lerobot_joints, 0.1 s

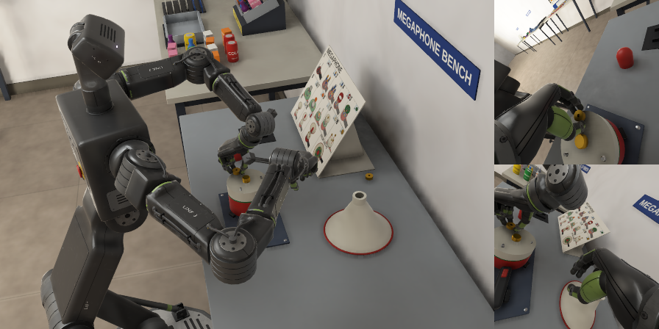R joints 60 75 -59 121 85 -46 -1, 448 -223 202, 14 15 -98, 70 68 21, 19, tips 15 30 124, 24 64 125, 6 64 125, -10 40 66, -21 39 59. L joints 93 0 -107 83 112 -107 -154, 370 16 123, -1 0 -100, 57 -82 -1, 19, tips 14 -28 124, 24 -62 126, 5 -62 125, -10 -43 56, -22 -42 51. Torso joints 453. Base. Camera -137 -1291 1163, 31 74 -59, 89 -44 -8
{"right_j1.pos": 59.7, "right_j2.pos": 75.0, "right_j3.pos": -59.4, "right_j4.pos": 121.2, "right_j5.pos": 84.9, "right_j6.pos": -45.6, "right_j7.pos": -0.7, "right_grip.pos": 20, "right_thumb_x.pos": 15.1, "right_thumb_y.pos": 29.6, "right_thumb_z.pos": 124.0, "right_index_x.pos": 23.5, "right_index_y.pos": 63.5, "right_index_z.pos": 124.9, "right_middle_x.pos": 6.4, "right_middle_y.pos": 64.3, "right_middle_z.pos": 125.4, "right_ring_x.pos": -9.9, "right_ring_y.pos": 40.3, "right_ring_z.pos": 66.1, "right_little_x.pos": -21.5, "right_little_y.pos": 39.0, "right_little_z.pos": 59.2, "left_j1.pos": 93.0, "left_j2.pos": -0.3, "left_j3.pos": -107.3, "left_j4.pos": 83.0, "left_j5.pos": 112.0, "left_j6.pos": -106.6, "left_j7.pos": -153.6, "left_grip.pos": 20, "left_thumb_x.pos": 14.2, "left_thumb_y.pos": -27.8, "left_thumb_z.pos": 123.8, "left_index_x.pos": 24.3, "left_index_y.pos": -61.9, "left_index_z.pos": 125.8, "left_middle_x.pos": 5.3, "left_middle_y.pos": -62.5, "left_middle_z.pos": 125.5, "left_ring_x.pos": -10.2, "left_ring_y.pos": -43.2, "left_ring_z.pos": 55.7, "left_little_x.pos": -21.9, "left_little_y.pos": -41.6, "left_little_z.pos": 51.2, "t1.pos": 452.5, "forward.pos": 0.0, "left.pos": 0.0, "turn_left.pos": 0.0}

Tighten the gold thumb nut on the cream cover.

{"right_j1.pos": 59.6, "right_j2.pos": 75.0, "right_j3.pos": -59.5, "right_j4.pos": 121.2, "right_j5.pos": 84.8, "right_j6.pos": -45.5, "right_j7.pos": -0.6, "right_grip.pos": 20, "right_thumb_x.pos": 15.4, "right_thumb_y.pos": 29.3, "right_thumb_z.pos": 124.0, "right_index_x.pos": 23.5, "right_index_y.pos": 63.6, "right_index_z.pos": 124.9, "right_middle_x.pos": 6.4, "right_middle_y.pos": 64.2, "right_middle_z.pos": 125.4, "right_ring_x.pos": -9.9, "right_ring_y.pos": 40.4, "right_ring_z.pos": 66.2, "right_little_x.pos": -20.7, "right_little_y.pos": 38.7, "right_little_z.pos": 58.6, "left_j1.pos": 91.5, "left_j2.pos": 3.3, "left_j3.pos": -105.6, "left_j4.pos": 79.5, "left_j5.pos": 119.7, "left_j6.pos": -102.6, "left_j7.pos": -137.8, "left_grip.pos": 33, "left_thumb_x.pos": 15.0, "left_thumb_y.pos": -23.5, "left_thumb_z.pos": 123.5, "left_index_x.pos": 23.8, "left_index_y.pos": -69.9, "left_index_z.pos": 125.2, "left_middle_x.pos": 5.8, "left_middle_y.pos": -69.9, "left_middle_z.pos": 124.9, "left_ring_x.pos": -10.2, "left_ring_y.pos": -40.8, "left_ring_z.pos": 58.2, "left_little_x.pos": -21.9, "left_little_y.pos": -41.1, "left_little_z.pos": 53.2, "t1.pos": 454.1, "forward.pos": 0.0, "left.pos": 0.0, "turn_left.pos": 0.0}
